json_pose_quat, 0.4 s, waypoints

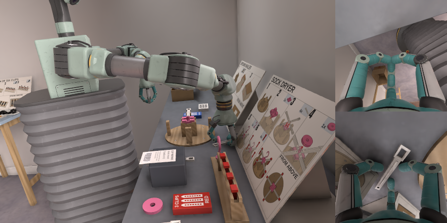R 557 -267 0, 0 0 -100, -3 100 0, 37, tips 0 -27 133, 23 13 133, -23 13 133. L 347 180 108, 0 0 -100, -16 -99 0, 0, tips 0 8 133, 7 -4 134, -7 -3 134. Base. Camera 138 -1005 431, 24 92 -31, 95 -29 -12
{"right": {"position": [0.557, -0.267, 0.000], "rotation": [0.001, 0.015, -1.000, 0.001], "gripper": 0.037, "thumb": [0.000, -0.027, 0.133], "index": [0.023, 0.013, 0.133], "middle": [-0.023, 0.013, 0.133]}, "left": {"position": [0.347, 0.180, 0.108], "rotation": [0.002, 0.997, -0.079, 0.001], "gripper": 0.000, "thumb": [0.000, 0.008, 0.133], "index": [0.007, -0.004, 0.134], "middle": [-0.007, -0.003, 0.134]}, "base": [0.000, 0.000, 0.000]}

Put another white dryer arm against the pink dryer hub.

{"right": {"position": [0.557, -0.266, -0.002], "gripper": 0.028, "thumb": [0.000, -0.022, 0.133], "index": [0.019, 0.011, 0.133], "middle": [-0.019, 0.011, 0.133]}, "left": {"position": [0.346, 0.180, 0.108], "thumb": [0.000, 0.005, 0.131], "index": [0.002, -0.001, 0.130], "middle": [-0.002, -0.002, 0.131]}}
